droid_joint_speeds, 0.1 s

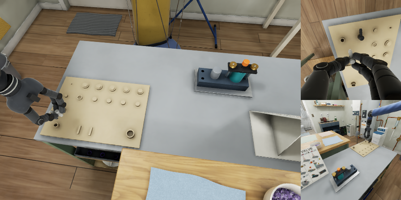R joints 106 54 -124 66 -70 27 -41, 852 -637 119, 2 20 -98, -81 58 10, 5, tips 0 -14 176, 15 13 178, -15 13 178. Torso joints 674. Base. Camera 1214 -358 704, -47 11 -88, 26 96 -2

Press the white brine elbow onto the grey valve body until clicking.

[-0.01, 0.01, 0.22, 0.46, 0.00, -0.22, 0.44, 1.00, 0.000, 0.021, -0.013, 0.000, -0.010, -0.005, 0.000, -0.018, -0.009, 0.000, 0.000, 0.000, 0.00]
